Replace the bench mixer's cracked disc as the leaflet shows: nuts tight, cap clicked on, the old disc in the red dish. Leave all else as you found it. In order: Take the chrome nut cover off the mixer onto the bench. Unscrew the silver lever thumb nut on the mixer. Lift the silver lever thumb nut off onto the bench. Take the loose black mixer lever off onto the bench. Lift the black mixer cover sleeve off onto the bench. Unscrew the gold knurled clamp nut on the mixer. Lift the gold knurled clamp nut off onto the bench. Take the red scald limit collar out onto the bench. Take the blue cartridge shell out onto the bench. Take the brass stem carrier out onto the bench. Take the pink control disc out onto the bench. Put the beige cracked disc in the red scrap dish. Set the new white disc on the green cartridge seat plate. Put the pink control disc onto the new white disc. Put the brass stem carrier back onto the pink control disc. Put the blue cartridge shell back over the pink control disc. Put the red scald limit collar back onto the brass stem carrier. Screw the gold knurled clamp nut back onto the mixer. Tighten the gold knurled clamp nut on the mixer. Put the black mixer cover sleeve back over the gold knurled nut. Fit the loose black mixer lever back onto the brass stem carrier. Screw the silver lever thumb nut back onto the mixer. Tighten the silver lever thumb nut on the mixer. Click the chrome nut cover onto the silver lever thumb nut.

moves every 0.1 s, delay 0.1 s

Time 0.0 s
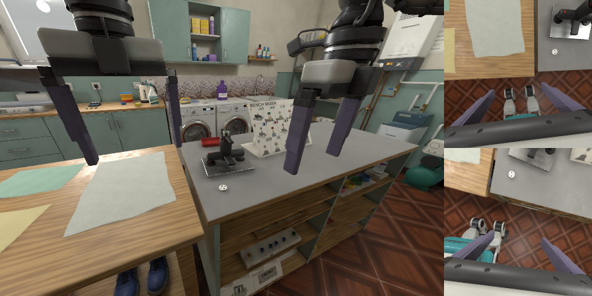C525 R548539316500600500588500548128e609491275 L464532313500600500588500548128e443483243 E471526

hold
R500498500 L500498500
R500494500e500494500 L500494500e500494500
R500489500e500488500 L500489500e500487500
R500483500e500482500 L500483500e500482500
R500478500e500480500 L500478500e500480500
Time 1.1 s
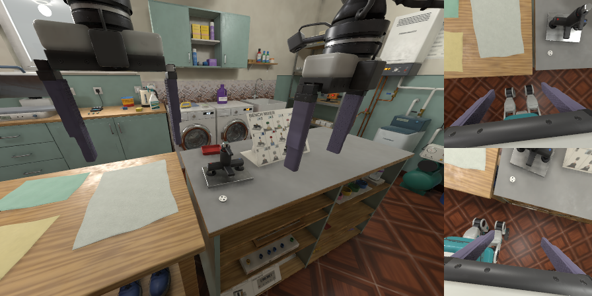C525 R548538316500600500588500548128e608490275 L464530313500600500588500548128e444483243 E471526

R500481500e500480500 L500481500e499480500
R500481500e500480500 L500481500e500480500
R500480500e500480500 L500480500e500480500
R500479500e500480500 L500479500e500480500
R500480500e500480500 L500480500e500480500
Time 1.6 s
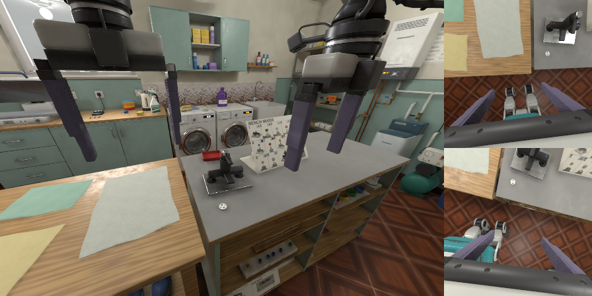C525 R548537316500600500588500548128e608490275 L464530313500600500588500548128e444483243 E471526

R500481500e500480500 L500481500e500480500
R500482500e501480500 L500482500e500480500
R500480500e500480500 L500480500e500480500
R500480500e500480500 L500480500e500480500
R500480500e500480500 L500480500e500480500
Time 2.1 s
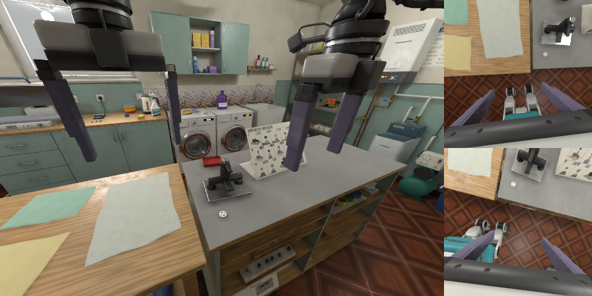C525 R548538316500600500588500548128e608490275 L464530313500600500588500548128e444483243 E471526

R500483500e501481500 L500483500e499479499
R500487500e502483501 L500487500e498480498
R500493500e502490501 L500493500e498488499
R500498500
hold
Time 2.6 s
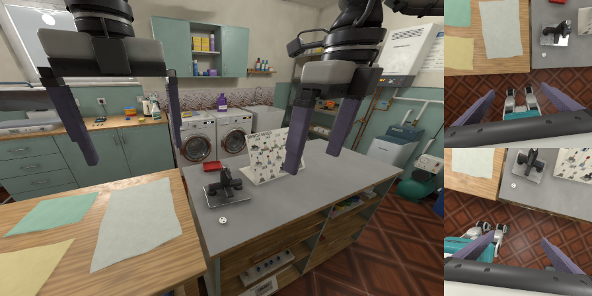C525 R548540316500600500588500548128e609491275 L464532313500600500588500548128e443483243 E471526

hold
hold
hold
B500500498
B500500492
B500500484
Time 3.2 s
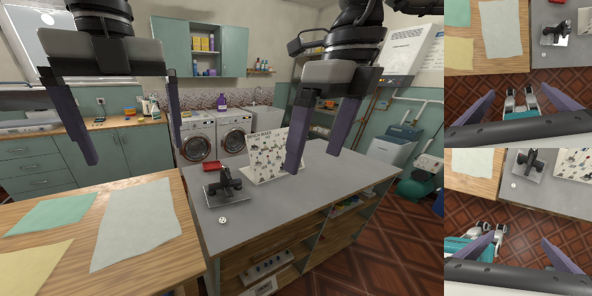C525 R548539316500600500588500548128e609491275 L464532313500600500588500548128e443483243 E471526

B500500476
R501500500 L501500500 B500500468
B500500460
B500500453
R501500500 B500500446
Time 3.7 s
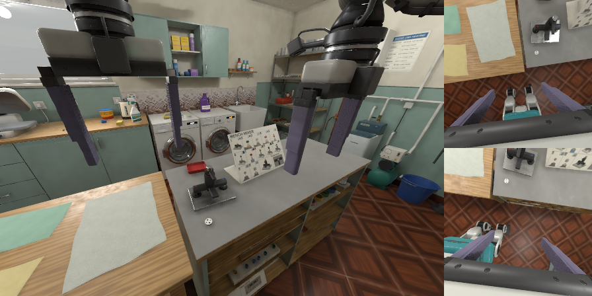C525 R549539316500600500588500548128e609491275 L464532313500600500588500548128e443483243 E471526

L501500501 B500500440
B500500435
B500500430
B500500426
B500500423
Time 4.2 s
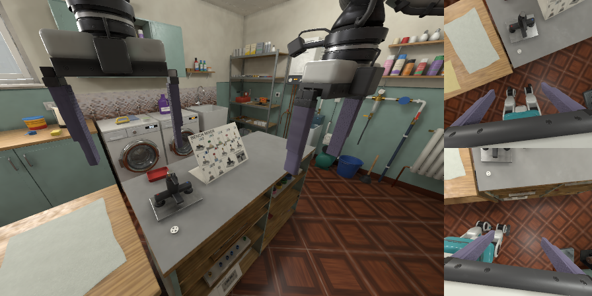C525 R549539316500600500588500548128e609491275 L464532313500600500588500548128e443483243 E471526

R501500499 B500500421
B500500419
B500500419
B500500419
B500500420
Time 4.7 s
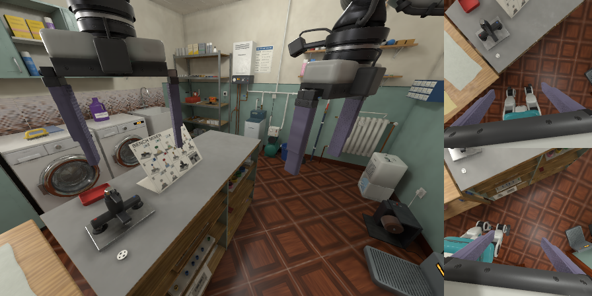C525 R549540315500600500588500548128e609491275 L464532313500600500588500548128e443483243 E471526

B500500423
B500500426
B500500429
B500500433
B500500439
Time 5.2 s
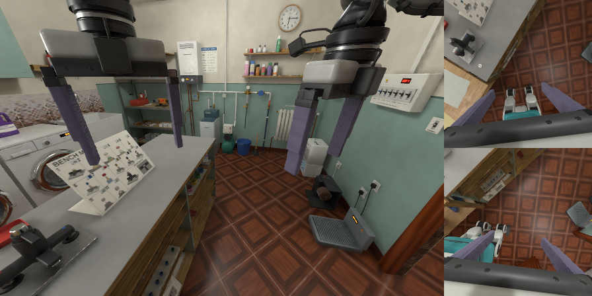C525 R549540315500600500588500548128e609491275 L464532313500600500588500548128e443483243 E471526

R499499500 B500500445
B500500451
B500500458
B500500466
L499499499 B500500474
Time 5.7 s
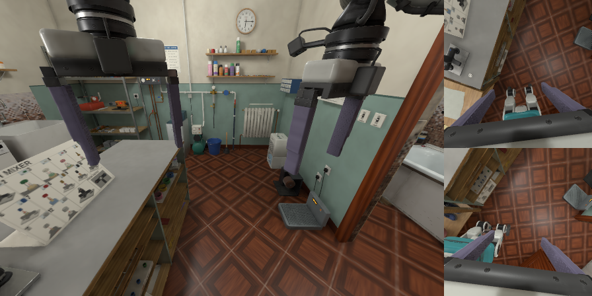C525 R549539315500600500588500548128e609491275 L464532313500600500588500548128e443483243 E471526

R499500500 B500500481
L499500500 B500500490
R499500501
hold
hold
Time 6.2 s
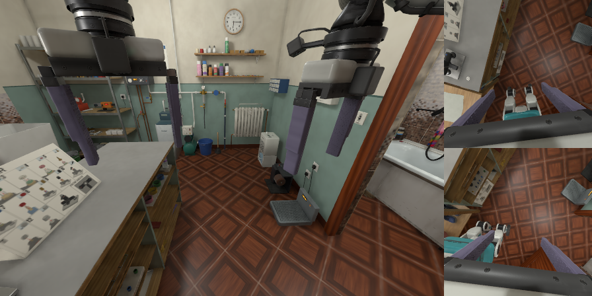C525 R548539316500600500588500548128e609491275 L464532313500600500588500548128e443483243 E471526

hold
hold
B503500502
B512500509
B525500519
B538501528
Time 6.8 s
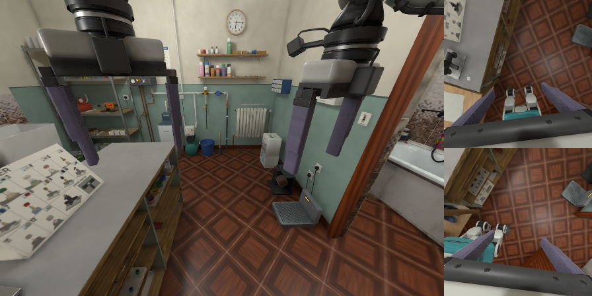C525 R548539316500600501588500548128e608491276 L464532313500600501588500548128e443483243 E471526

R497501503 L497502503 B548502536
B556502542
B560502546
B560503546
B557503543
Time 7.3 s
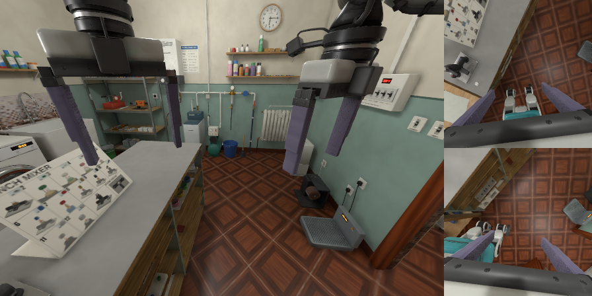C525 R548539316500600500588500548128e608491275 L464532313500600500588500548128e443483242 E471526

B551502539
B542501533
B531501524
B518500513
R502499498
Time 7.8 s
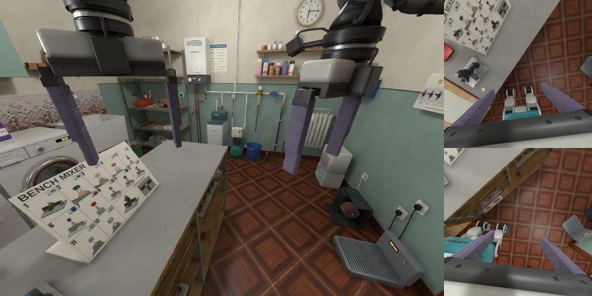C525 R548539316500600500588500548128e609490275 L464532313500600500588500548128e443483242 E471526

hold
hold
L500500500
hold
hold
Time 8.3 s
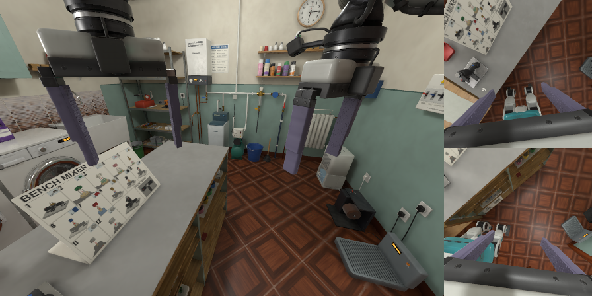C525 R548539316500600500588500548128e609491275 L464532313500600500588500548128e443483243 E471526

hold
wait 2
E505501
E525506
E556513
E590521
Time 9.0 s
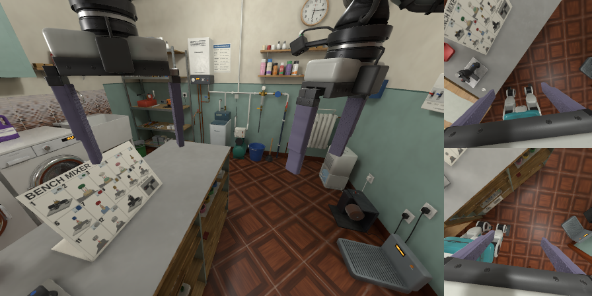C526 R553539313500600500590500543128e611490269 L469532315500600500591500543128e444483246 E475527

E616528
E629531
E627530
E608526
E577518
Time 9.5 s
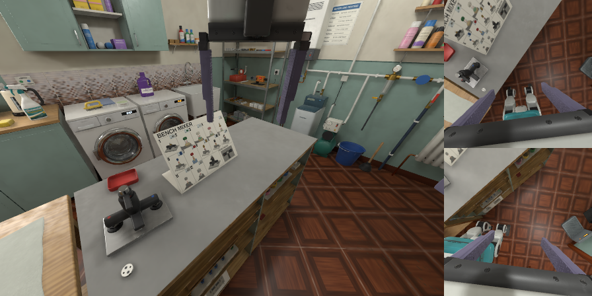C534 R593536267500600500598500481128e615487198 L526529318500600500598500481128e465480277 E511535

hold
hold
hold
hold
hold
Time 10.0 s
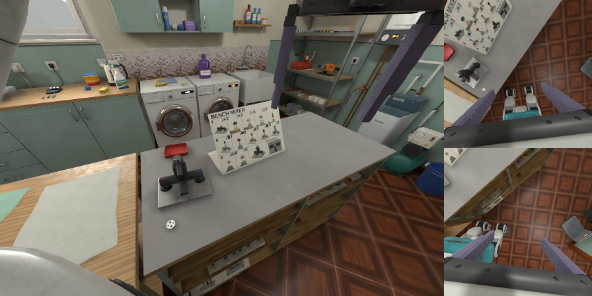C537 R599535249500600500592500462128e606486176 L543528312500600500592500462128e476479284 E522538

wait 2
L492504504500498500500
L484509509500496500500
L474514515500495500500e471496515
L466518520500495500500
L462521522500494500500e460501519
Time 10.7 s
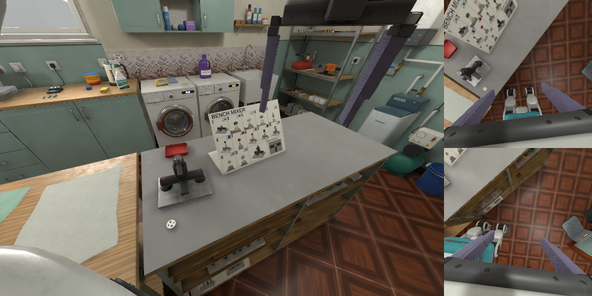C537 R599535249500600500592500462128e606486176 L535533317500600500595500467128e464477290 E522538

L461522522500493500500e460505519
L461523522500492500500e461509520
L461523522500491500500e462511518
L461523522500491501500e465511515
L460523522500491501500e465515515
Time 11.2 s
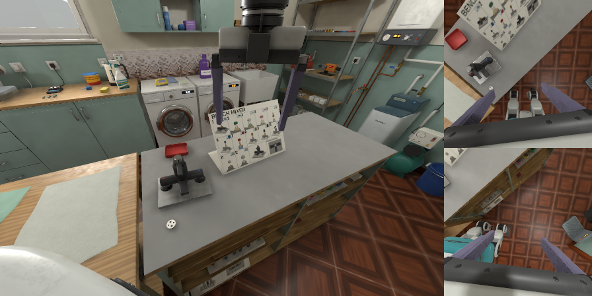C537 R599535249500600500592500462128e606486176 L513545329501600500598499482128e442481300 E522538

L461524522500491500500e466517514
L461525522500491500500e467521514
L462525522500490501500e469521512
L462526522500490501500e470524511
L462526521500491501500e470524509
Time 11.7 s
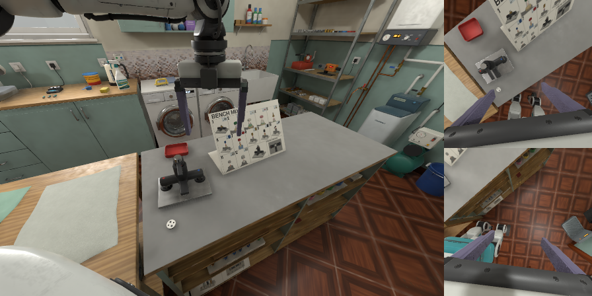C537 R599535249500600500592500462128e606486176 L492559342500600500600500500128e424493307 E522538

L463527521500491500500e471527508
L463528521500491500500
L464530520500492501500e476525503
L465531520500492501500e478526503
L467532519500492500500
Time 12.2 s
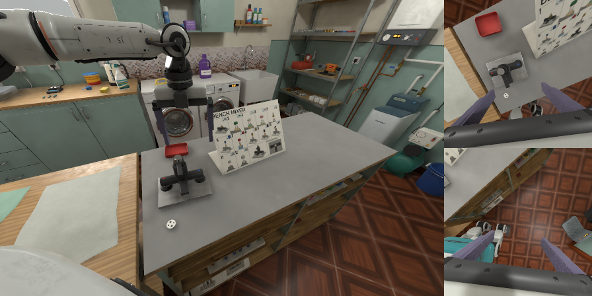C537 R599535248500600500592500462128e606486176 L472575353500600500599500517128e409508310 E522538

L471533517501493500500
L476532513501494501500e487522501
L485527508500495501500e492519502
L493519505500495500500
L498509502
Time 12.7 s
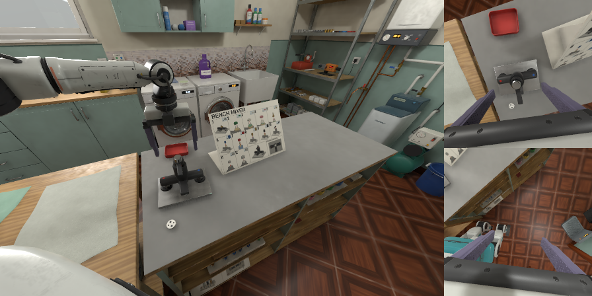C537 R599535248500600500592500462128e606486176 L459591360500600499596500528128e404517310 E522538

hold
hold
L500500500
hold
hold
L499507500500500500460
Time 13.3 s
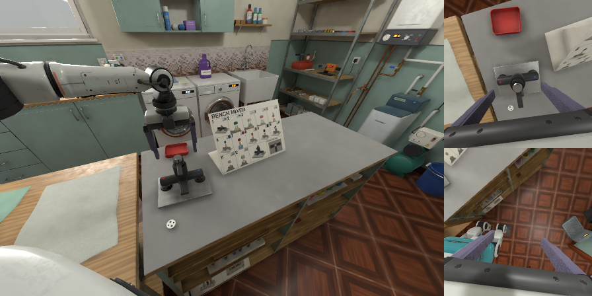C537 R599535249500600500592500462128e606486176 L459592361500600500595500530128e403518310 E522538

L499514501500500500460
L499516500500500500460
L500514500
L500509500500500500460
L500503500500500500460
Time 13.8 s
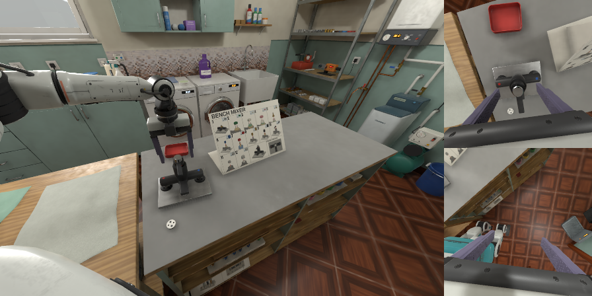C537 R599535248500600500592500462128e606486176 L458599361500600500595500530081e403520311 E522538

L500500500500500500463
L500500500500500500460
hold
hold
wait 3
L500491500
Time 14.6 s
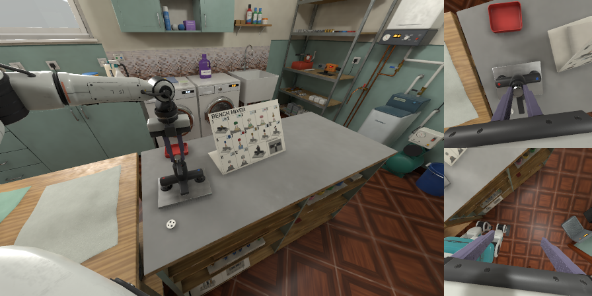C537 R599535249500600500592500462128e606486176 L458599361500600500595500530029e403520311 E522538

L501482498
L505477489
L509482478
L513490465
L517499456e493494493
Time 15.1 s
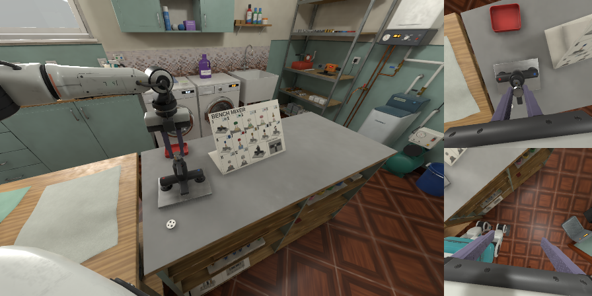C537 R599535249500600500592500462128e606486176 L461591354500600500595500530029e401517308 E522538

L518509453
L518518455
L515530461
L513539468
L509546478e504517509
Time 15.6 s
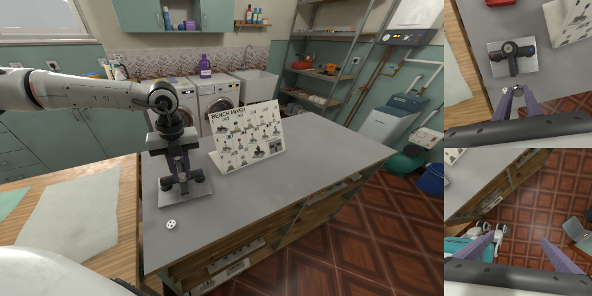C537 R599535248500600500592500462128e606486176 L470601331499600500595501530029e401519309 E522538

L505550488e505521510
L502552495e506524510
L500551499e506528509
L500545500e505526507
L500537500e507518506
